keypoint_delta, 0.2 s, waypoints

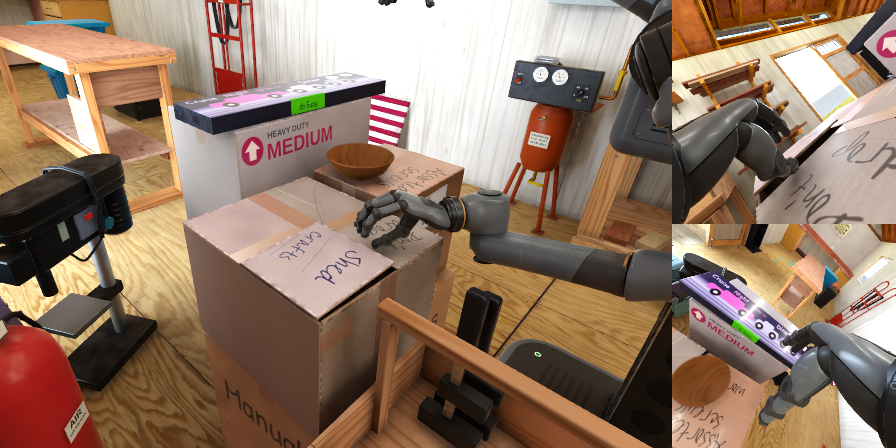R 158 36 1057, 0 100 0, -73 0 68, 96, tips 17 -13 122, 29 106 124, 6 107 125, -18 107 121. L 74 403 663, -77 62 -14, 62 78 10, 35, tips 17 -21 124, 26 -73 125, 6 -73 125, -15 -73 121. Camera 1200, 1 50 86, 100 -2 0

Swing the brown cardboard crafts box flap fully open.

R500500500 L488504502499497496504504497t500500500i500500500m500500500r500500500
